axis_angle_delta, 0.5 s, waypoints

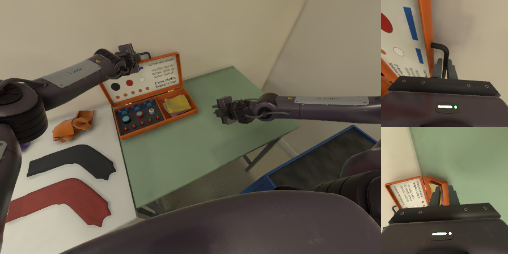R 552 -270 113, 73 13 -67, -66 -12 -74, 20. L 869 50 260, 92 -14 -36, 37 6 93, 11. Base. Head -16 54. Camera 127 -22 639, 56 -16 -82, -27 -96 0

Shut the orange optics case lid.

right position: 0.1 0.0 0.0; rotation: -0.33 0.94 0.08 0.8
left position: -0.6 -0.2 0.1; rotation: -0.24 0.85 0.46 0.2; gripper: 0.8
base: 0.0 0.0 0.1
head: -0.1 0.0
